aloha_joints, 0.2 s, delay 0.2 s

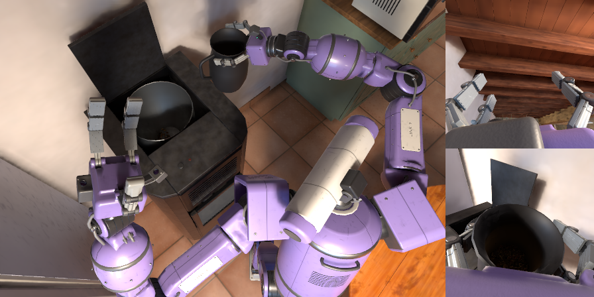R joints 118 34 -68 89 -92 29 15, 570 339 1336, 24 91 -34, 97 -26 -2, 119. L joints -46 50 127 119 71 26 116, 16 413 1765, 27 -33 90, -90 -42 11, 128. Torso joints 484. Camera -160 255 2143, 41 6 -91, 9 -100 -2
[-0.804, 0.868, 2.225, 2.085, 1.236, 0.454, 2.031, 1.00, 2.067, 0.595, -1.186, 1.554, -1.611, 0.511, 0.267, 0.93, 0.484]

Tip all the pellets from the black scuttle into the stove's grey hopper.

[-0.804, 0.867, 2.225, 2.086, 1.235, 0.454, 2.032, 1.00, 2.072, 0.599, -1.185, 1.558, -1.603, 0.522, 0.270, 0.77, 0.485]
